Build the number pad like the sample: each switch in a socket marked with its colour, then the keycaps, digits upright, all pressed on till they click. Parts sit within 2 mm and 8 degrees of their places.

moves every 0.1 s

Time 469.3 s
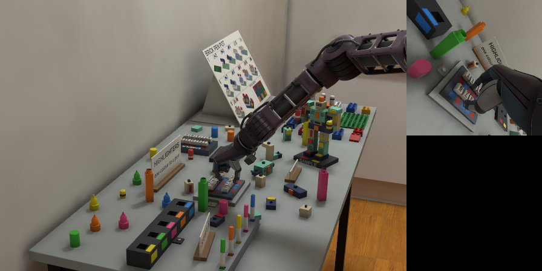C520 R518672631511596525407501536017t513519604i513560605m506536562r492535554l482532548e586584611

R507497498487500499500r500500501l500500501e506494505
R507499498486500499500l500500501e506496504
R507499499485501499500r500499501l500500501e507497503
R508498498485501499500e508501504
R506499498489500500500e507504503
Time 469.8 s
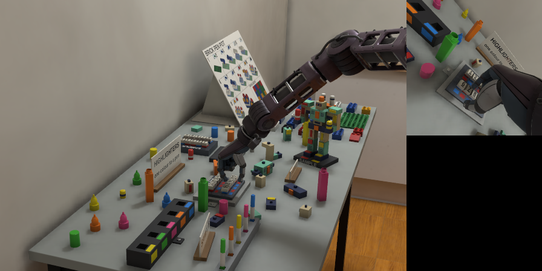C520 R522672630513599502407511536016t513519604i512560605m506536562r492534555l482532549e589583613

R503502498495500500500l500501501e504507501
R501506498
R501510498
R501513498
R503518498
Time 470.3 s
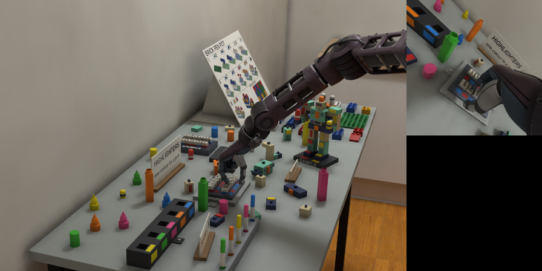C520 R522674629511599495407512535015t513519604i512557604m506536562r492534555l482533550e589586613

R504519498i500503501
Ri500505502
Ri500507502
Ri500509503
Ri500510503
R505510497t500494500i500518503
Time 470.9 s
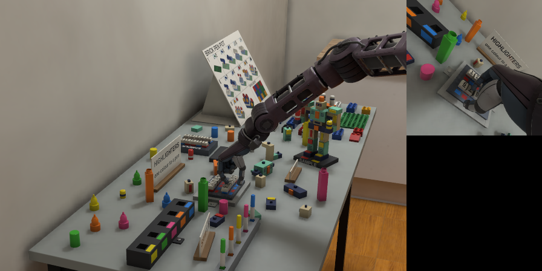C520 R521674630509599496407510535014t513519604i513554603m506536562r492534555l482533550e589587612

R502498498i500520503
R500486500501500500500i500521502
R499477500504500508500i499519500
R501469496504500511500i499498499e524481513
R502461495501500507500i499491500e521477511
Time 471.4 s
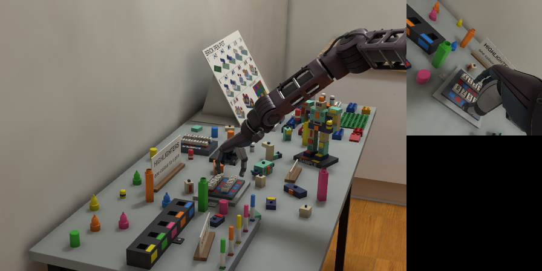C520 R521666630502600499406502535030t512513604i513576605m506536562r492534555l482533550e596581617

R502462497i500490500e514477508
R501470498500501500500
R500482499
R500492499500500500500
hold
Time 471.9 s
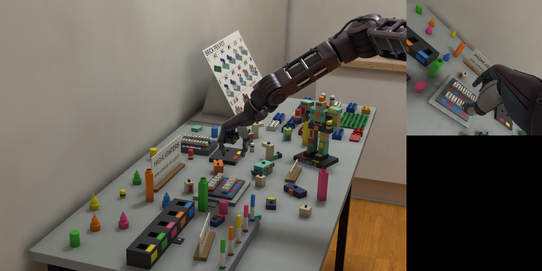C520 R521653630500600499407500536026t512513604i513566605m506536562r492534555l482533550e600573619

hold
hold
hold
hold
hold
